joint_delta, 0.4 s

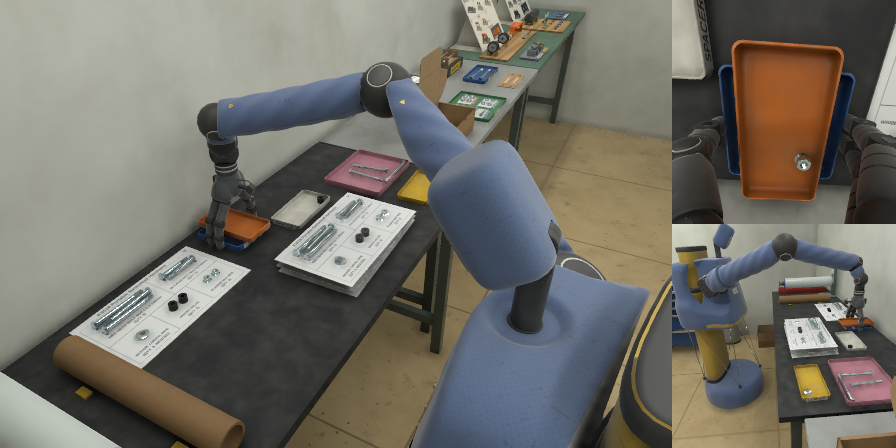R joints 116 22 -132 67 -69 34 33, 974 -269 25, 1 0 -100, -17 98 0, 145, tips 0 -84 177, 15 83 178, -15 83 178. Torso joints 457. Base. Camera -91 527 881, 54 -63 -55, -77 -64 -2

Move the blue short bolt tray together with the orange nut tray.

R498498500497499503500486t500505501i500496501m500496501 B500500500
